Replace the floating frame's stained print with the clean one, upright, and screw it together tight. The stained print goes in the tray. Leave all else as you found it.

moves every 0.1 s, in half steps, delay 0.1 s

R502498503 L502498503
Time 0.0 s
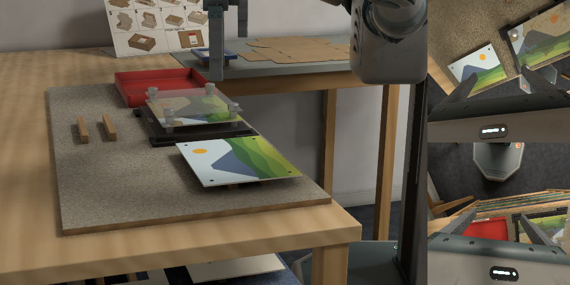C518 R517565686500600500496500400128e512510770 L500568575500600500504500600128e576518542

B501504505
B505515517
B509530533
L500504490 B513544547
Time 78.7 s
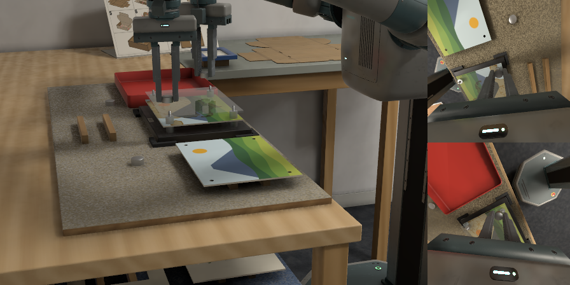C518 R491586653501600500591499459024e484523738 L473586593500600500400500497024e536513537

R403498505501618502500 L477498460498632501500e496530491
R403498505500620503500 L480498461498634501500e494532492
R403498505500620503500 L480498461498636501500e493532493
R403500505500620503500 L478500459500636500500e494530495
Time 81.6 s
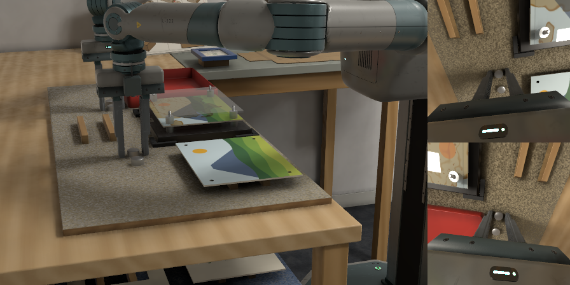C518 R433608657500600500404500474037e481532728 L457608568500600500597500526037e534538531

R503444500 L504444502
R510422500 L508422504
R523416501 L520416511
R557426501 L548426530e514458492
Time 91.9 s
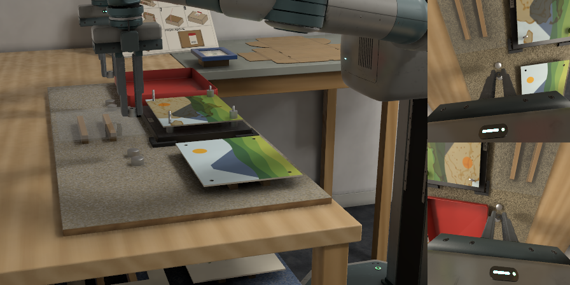C518 R430587660501600500403501474017e483521727 L456587565501600501597499526017e534528533

R420564539 L456562421
R448588527 L470588448
R474592516 L486592473e486552505
R492576506 L496578491e492540503
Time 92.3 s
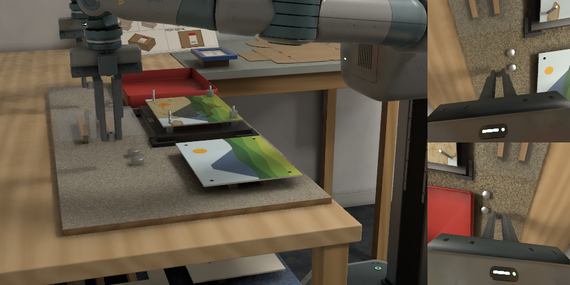C518 R417597666501600500403501474017e481528723 L448597553501600501597499526017e531533535

R500546503 L500548497
R503524500
R503506500 L503506500
hold
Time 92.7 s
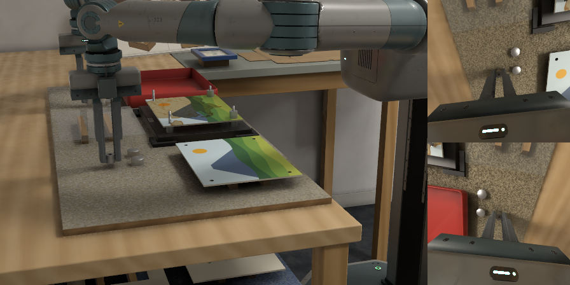C518 R417605667500600501403500474017e480533724 L447605552500600500597500526017e531538535

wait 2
R503506500 L503506500
R503514500 L503514500
R503514500 L503514500
R503508500500500500514 L503508500500500500514
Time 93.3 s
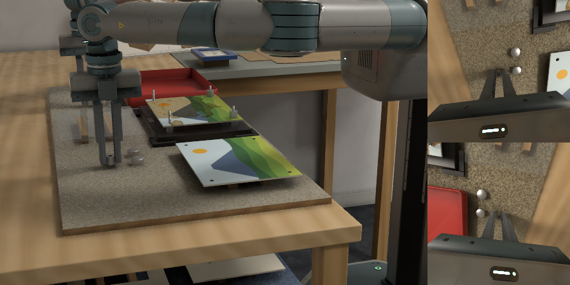C518 R417607667500600500403500474017e480534724 L447607552500600500597500526017e531539534

hold
hold
hold
R503494500 L503494500
R501470502 L503470500
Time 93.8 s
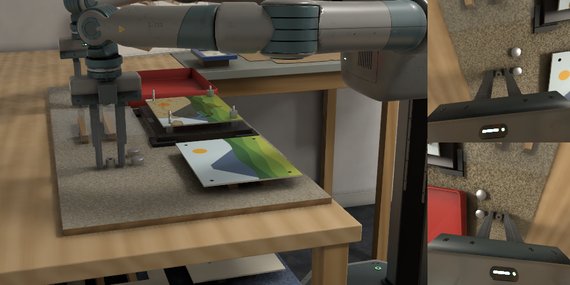C518 R417608666500600501403500474031e480534724 L447608552500600500597500526031e531539534

R504444502 L504444502
R510422500 L507422507
R523416498 L518416515
R557424494 L544424538e521458485
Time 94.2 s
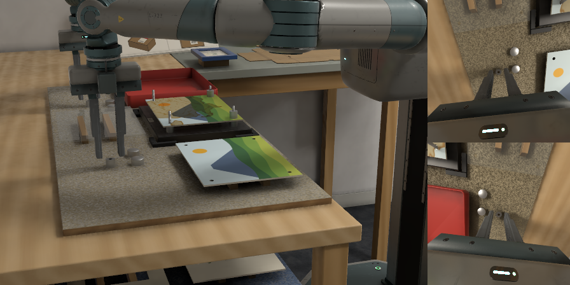C518 R417601667500600500403500474031e481531724 L448601552500600500597500526031e532536534

R592440489 L571440562e532464470
R626460484 L596460584e540474460
R642478483 L609478595e540486460
R650492480499500498500 L614492599e536490465
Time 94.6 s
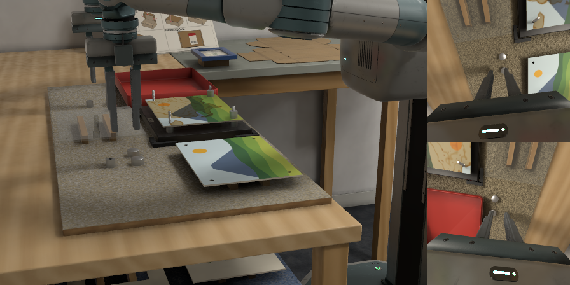C518 R429591664499600500403500474031e483523731 L457591560500600500597500526031e537530530

R650498480 L615498600e531494471
R651500479 L615500600e522490482
R653498480 L616500602
R653498480e509480509 L616500602
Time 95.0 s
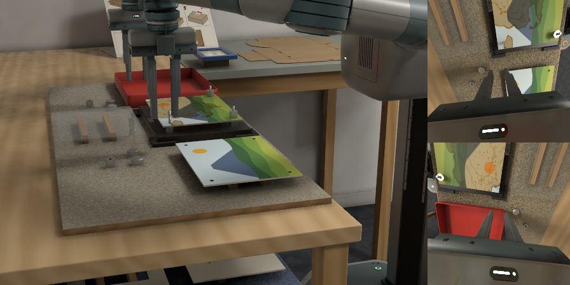C518 R452590660499600500403499474031e486520739 L475590576499600499597501526031e543527524

R653498480e507476500 L616498602
R651498479e505476489 L616498602
R647500479e503478483 L612500600
R629500482 L598500587
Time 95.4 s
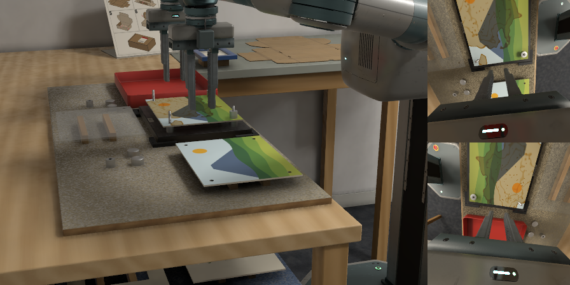C518 R476590656499600500403499474031e488515741 L494590591499600499597501526031e544525523

R603500486 L578500569
R566500493 L551498545
L526500523
hold
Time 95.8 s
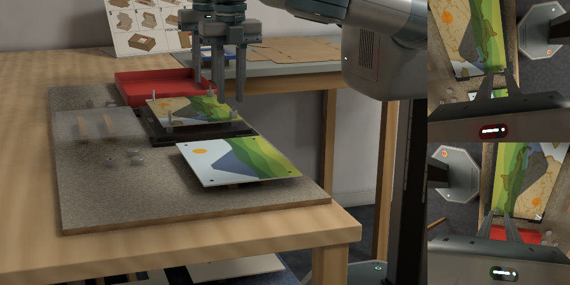C518 R494590654499600500403499474031e488512738 L508590603500600499597501526031e542523526

R506498498
hold
hold
hold
R503516500 L503514500
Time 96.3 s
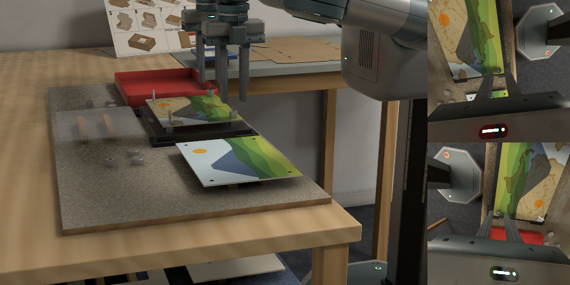C518 R496590653500600500403500474031e488512737 L509590604500600500597500526031e542523526

R503534500 L503532500
R503546500 L503546500
R502546499 L500546500
R503532500 L501532502
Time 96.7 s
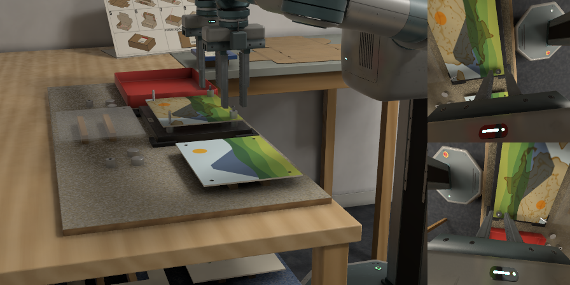C518 R496594653500600500403500474031e487515737 L509594604500600500597500526031e541525526

R503516500
hold
R501500502500500500482 L503500500500500500482
hold
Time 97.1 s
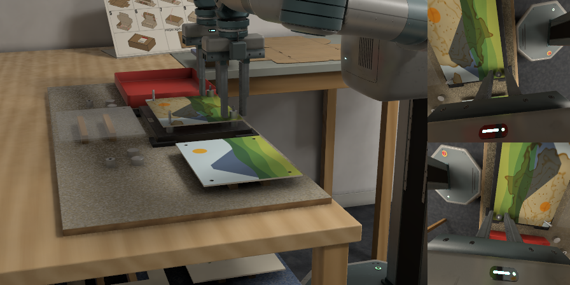C518 R496598653500600500403500474031e486517736 L509598604500600500597500526031e541528526

hold
hold
R503494500 L501494502
R503476500 L501476502
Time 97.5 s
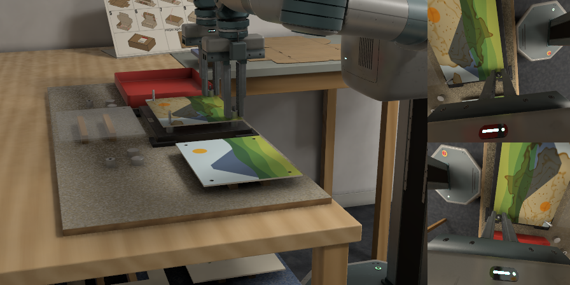C518 R496598653500600500403500474017e486517736 L509598604501600500597499526017e541528526

R503456500e508474501 L501456502
R503444500e512466504 L503444500
R503442500 L503442500e508464504
R503450500 L503450500
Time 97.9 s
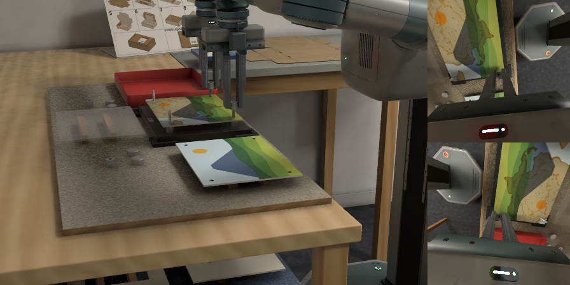C518 R496592653500600500403500474017e487514737 L509592604500600500597500526017e541525526

R497460500 L499460498
R476474500 L479474488
R448488500 L456486472
R414496500 L429496455
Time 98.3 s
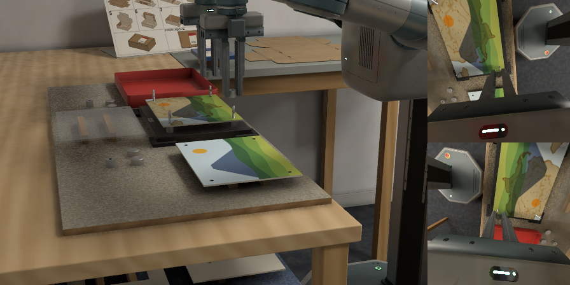C518 R494586653500600500403500474017e489510737 L507586603501600500597499526017e542521526

R390500500 L408500440
R374502498e490524493 L394502430e493518500
R368500500500500503500e490522485 L388500428e487514506
R365500500e488520476 L386500426498500504500e482512513
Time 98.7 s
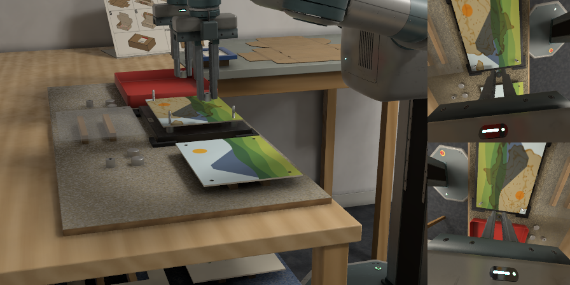C518 R476586653502600500403502474017e487514738 L492586594502600501597498526017e542523526

R365500500 L386500426e477514519
R364502501 L386502426e471516525
R364502501 L386502426e465512534
R364502501 L386500426
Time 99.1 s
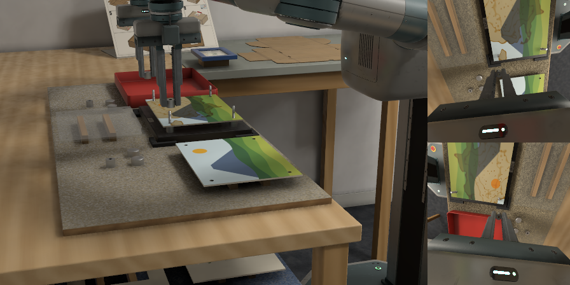C518 R454587653501600500403501474017e485517734 L473587582501600501597499526017e539525528

R365502500 L386502426
R368512497 L389510426
R374526498 L394528430
R401558499 L418558446
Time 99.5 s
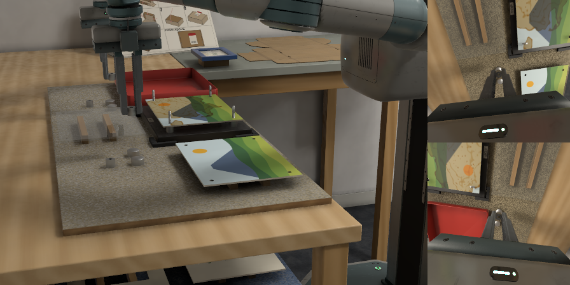C518 R432588654502600500403501474017e483521724 L454588571501600501597499526017e532528535

R434586500 L445586463e467550536
R466594500 L472594481
R487582499 L490582493
R497550500 L499550498
